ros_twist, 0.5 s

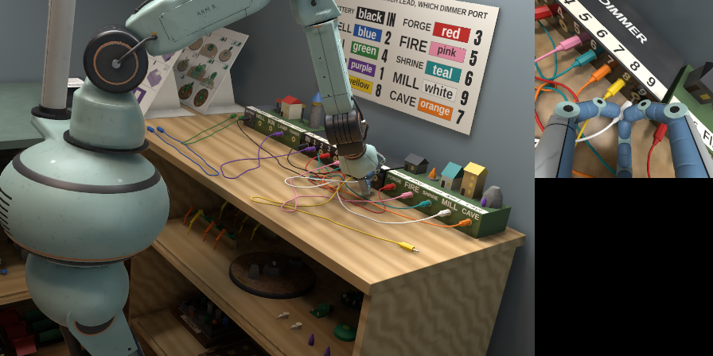R 610 -94 30, 68 30 -67, 39 -92 -2, 8, tips 0 -14 133, 7 4 130, -11 8 133. Base. Camera -437 -1158 539, 54 77 -34, 84 -54 11

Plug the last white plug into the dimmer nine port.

twist: {linear: {x: 0.009, y: 0.001, z: 0.004}, angular: {x: 0.00, y: -0.21, z: -0.09}}
gripper: {position: 0.000}
thumb: {thumb_x: 0.000, thumb_y: -0.004, thumb_z: 0.002}
index: {index_x: 0.003, index_y: 0.002, index_z: 0.002}
middle: {middle_x: -0.003, middle_y: 0.004, middle_z: 0.002}
cmd_vel: {linear: {x: 0.000, y: 0.000}, angular: {z: 0.000}}
